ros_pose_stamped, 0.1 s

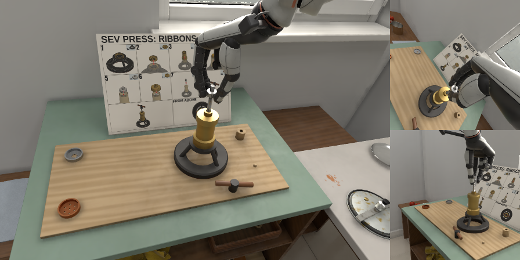R 763 -133 242, -1 1 -100, 96 27 -1, 16, tips 20 45 176, 35 81 178, 9 83 178, -14 58 82, -30 58 74. Camera 343 163 559, 64 -40 -65, -46 -88 10
pose: {position: {x: 0.7626, y: -0.1327, z: 0.2420}, orientation: {x: -0.603, y: -0.798, z: -0.002, w: 0.009}}
gripper: {position: 0.0157}
thumb: {thumb_x: 0.0202, thumb_y: 0.0449, thumb_z: 0.1762}
index: {index_x: 0.0346, index_y: 0.0809, index_z: 0.1779}
middle: {middle_x: 0.0085, middle_y: 0.0829, middle_z: 0.1778}
ring: {ring_x: -0.0141, ring_y: 0.0578, ring_z: 0.0824}
little: {little_x: -0.0303, little_y: 0.0578, little_z: 0.0742}

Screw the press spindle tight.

pose: {position: {x: 0.7624, y: -0.1330, z: 0.2422}, orientation: {x: -0.686, y: -0.727, z: 0.002, w: 0.005}}
gripper: {position: 0.0007}
thumb: {thumb_x: 0.0228, thumb_y: 0.0624, thumb_z: 0.1713}
index: {index_x: 0.0322, index_y: 0.0713, index_z: 0.1744}
middle: {middle_x: 0.0082, middle_y: 0.0747, middle_z: 0.1741}
ring: {ring_x: -0.0145, ring_y: 0.0584, ring_z: 0.0809}
little: {little_x: -0.0301, little_y: 0.0583, little_z: 0.0731}
